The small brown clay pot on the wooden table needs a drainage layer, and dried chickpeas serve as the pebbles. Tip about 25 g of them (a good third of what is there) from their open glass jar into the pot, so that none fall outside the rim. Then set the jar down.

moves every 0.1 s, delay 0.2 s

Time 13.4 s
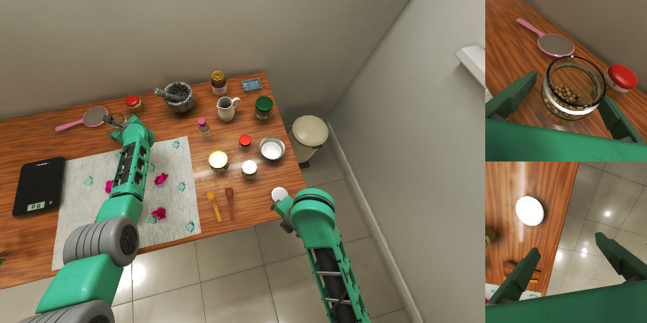C569 R540665263499600500567501426104e568617174 L371678367432550554562500578104e432608249

hold
L500500500500500500460
L500500500500500500460
L500500500500500500460
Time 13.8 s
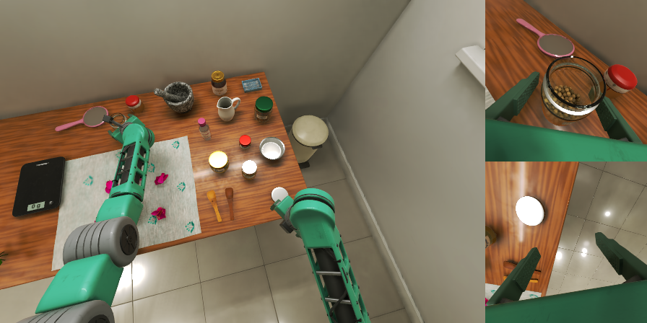C569 R540665263499600500567501426104e568617174 L371678367432550554562500578086e432608249

L500500500500500500460
L500500500500500500490
L500500500500500500490
L500500500500500500490
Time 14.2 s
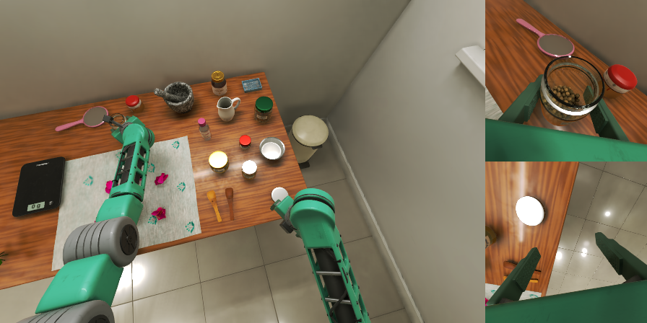C569 R540665263499600500567501426104e568617174 L371678367432550554562500578071e432608249

hold
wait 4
L500490500
L500479499
L500464497499502500500
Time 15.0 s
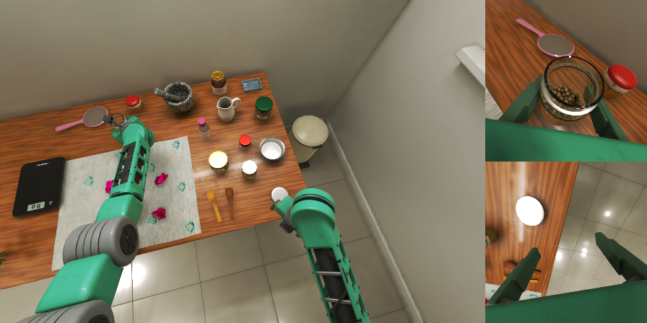C569 R540665263499600500567501426104e568617174 L371678367432550554562500578070e432609248

L501458492497503501500
L502458482493507501500
L504465471489511501500
L505476459487513501500
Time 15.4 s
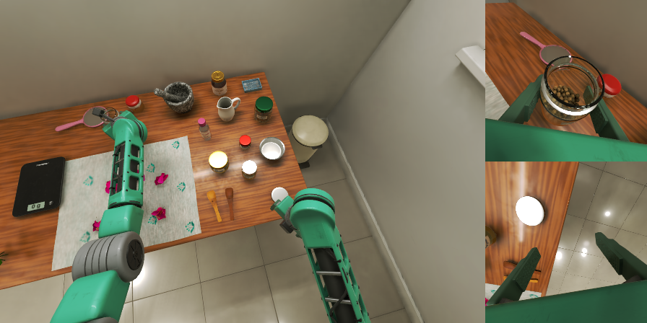C569 R540665263499600500567501426104e568617174 L372663364435552555566504575070e434616238

L505486453487513502500
L506494448487513502500
L506498444487513501500
L507502440486514501500
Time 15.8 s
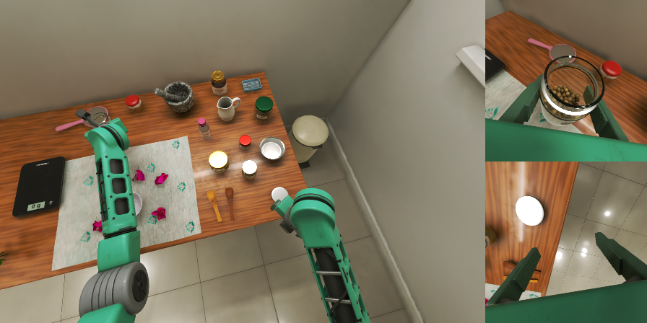C569 R540665263499600500567501426104e568617174 L374656346444561556578518560070e436624220

L506503439486514501500
L506503440487513502500
L506502440487513502500
L506503440486513501500
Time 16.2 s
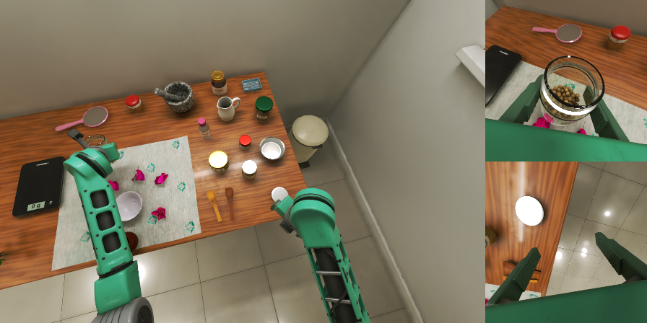C569 R540665263499600500567501426104e568617174 L377656322453570554587528539070e440627201

L506503440486513501500
L506502440486513501500
L506503439487513501500
L506503438487512501500
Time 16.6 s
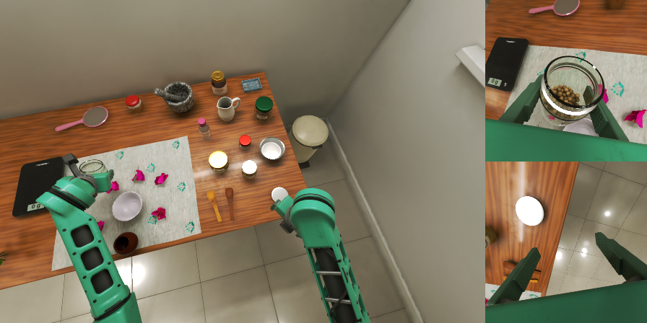C569 R540665263499600500567501426104e568617174 L380657298461578549592535517070e447627185

L506503438486512502500
L506503439486513502500
L505504439486513501500
L505508443486513501500e525493483
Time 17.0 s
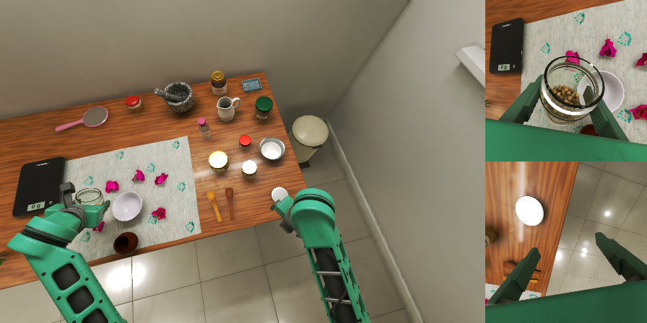C569 R540665263499600500567501426104e568617174 L382658273467585541592539493070e457623172

L505512447485513501500
L504518455485513501500
L503522460486513501500
L502524465487512502500
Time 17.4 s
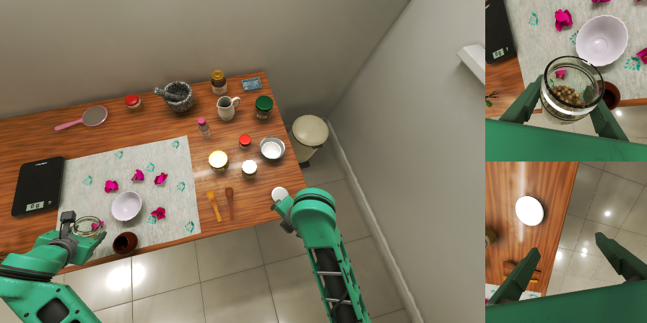C569 R540664263499600500567501426104e568617174 L384661253473591530588536469070e466619166

L503522469488511502500
L502517476490509501500
L501512483493507501500
L500506491
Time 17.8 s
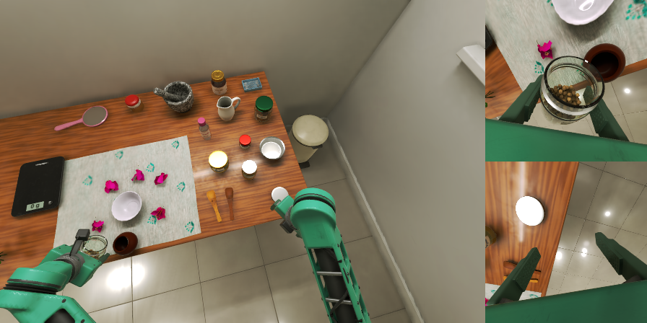C569 R540665263499600500567501426104e568617174 L385670240474595519581532450070e471617165

L501502496498501500500
hold
hold
hold
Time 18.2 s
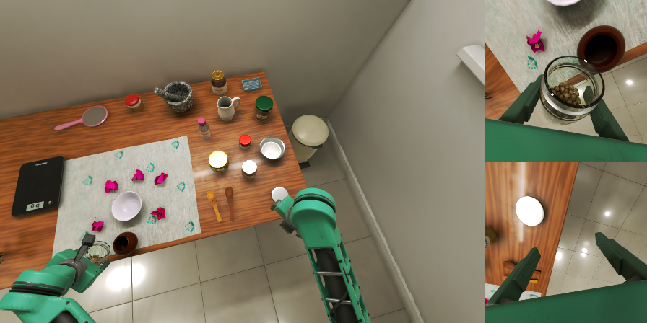C569 R540665263499600500567501426104e568617174 L386671238475595516579530447070e472617164

hold
hold
hold
L501500498497500503500
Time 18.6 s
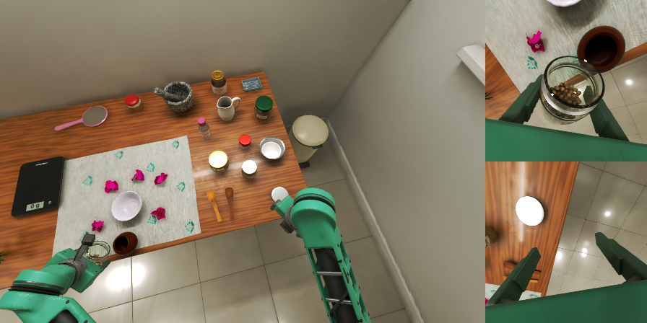C569 R540665263499600500567501426104e568617174 L386671238475595516579530447070e472617164

Re500499500 L502500495494500506500e498504489
L503501494492500508500
L503501494490500510500
L502500495488500511500
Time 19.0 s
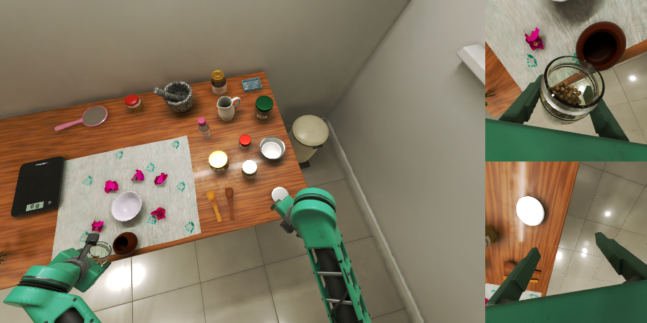C569 R540664263499600500567501426104e568616174 L386671236468594510577532445070e470617161

L501499496487500511500
L500497498488500511500
L500496500489500510500
L500496500490500509500
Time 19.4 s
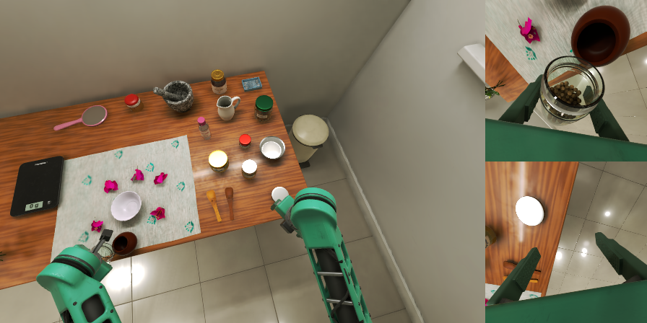C569 R540664263499600500567501426104e568616174 L387671235454589495572534439070e464617156

L500496500492500508500
L500497500493500506500
L500497500494500505500
L500496501495500505500
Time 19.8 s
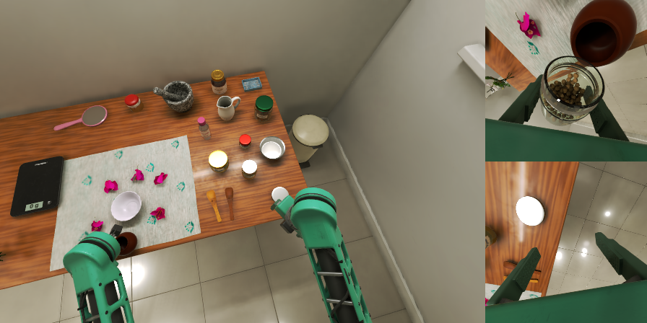C569 R540664263499600500567501426104e568616174 L387669234444582485568534435070e458618157

L500496501495500505500
L500496501494500505500
L501496501494500506500
L501495501493500507500
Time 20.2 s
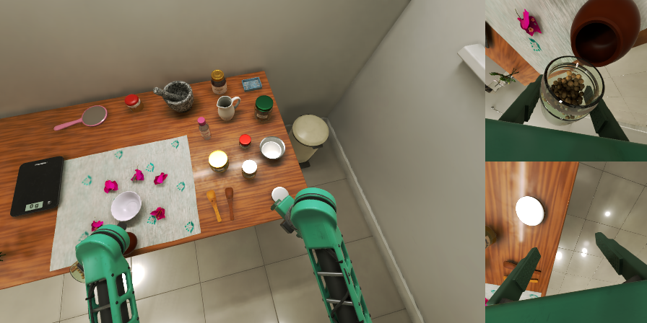C569 R540664263499600500567501426104e568616174 L387668235439576479566534433070e455618158

L501494501492500508500
L501493502490500509500
L502493502489500510500
L502493503490500509500
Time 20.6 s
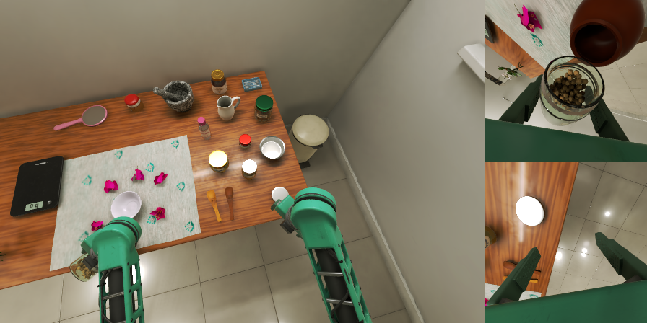C569 R540664263499600500567501426104e568616174 L387666235431566471562533429070e451619161

L502494502491500508500
L501496501494500505500
hold
hold
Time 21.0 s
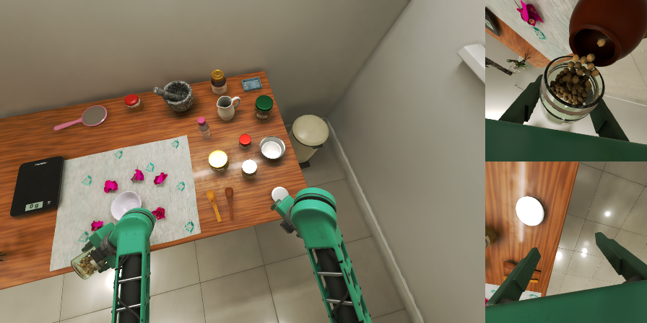C569 R540664263499600500567501426104e568616174 L388664236424554464558531425070e448620165

R500500500
L500500500501500499500
L499502499503500497500
L498505498508500493500
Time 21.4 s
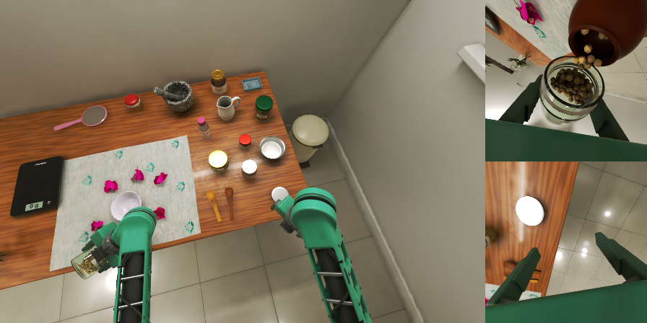C569 R540664263499600500567501426104e568616174 L388664236424555464558531425070e448620165

L497507497512500490500
L498508498514500487500
L498508498515500486500
L498508499515500486500
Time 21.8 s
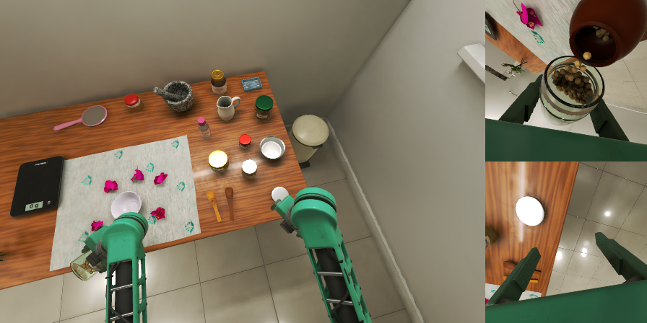C569 R540664263499600500567501426104e568616174 L387667235433568472563533429070e452619161

L499508499515500487500
L500506499515500487500
L500505500515500487500
L500503501515500487500
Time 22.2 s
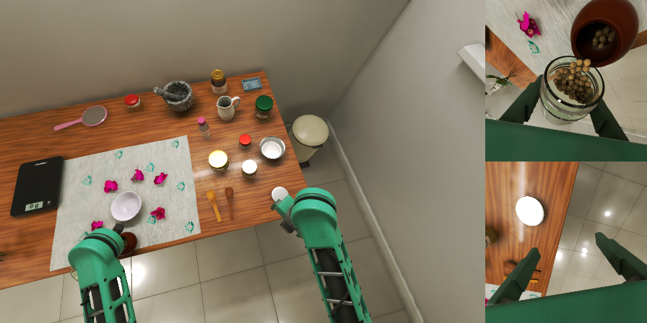C569 R540664263499600500567501426104e568616174 L387670235448584488569534437070e460617156

L501501501514500487500
L501499501509500492500
hold
hold
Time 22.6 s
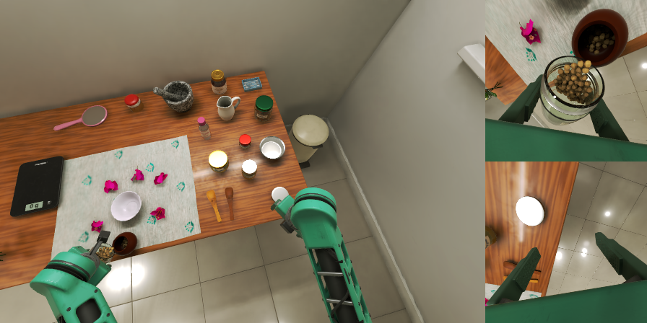C569 R540664263499600500567501426104e568616174 L387671235463593504575533443070e469616158

hold
hold
hold
L499500499
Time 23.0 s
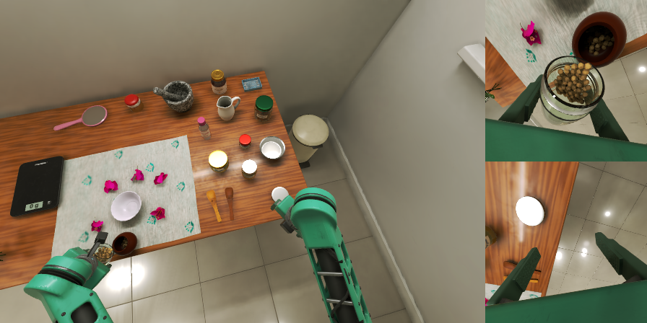C569 R540664263499600500567501426104e568616174 L387671235462593505575533443070e469616158

L499500499500500499500
hold
hold
hold
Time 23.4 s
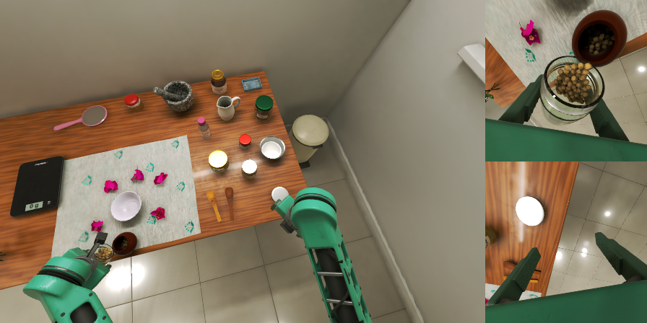C569 R540664263499600500567501426104e568616174 L387671235463593505575533443070e469616158

L500499499495501505500
Re500499500 L500499499489501510500e482508493
L500497500486501513500
L500495501486500513500
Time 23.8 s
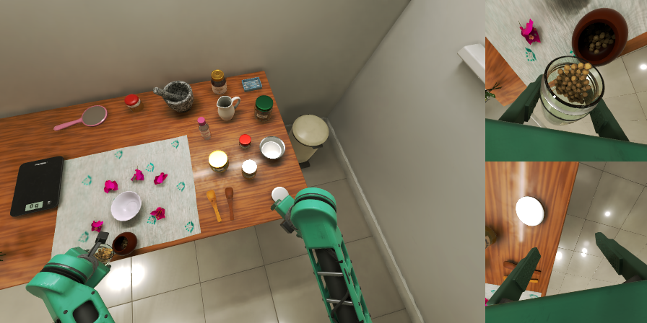C569 R540663263499600500567501426104e568615174 L387671234457590499573533440070e466617157

L500493501485500514500
L501492501485500514500
L501492501486499513500
L501491502487499512500
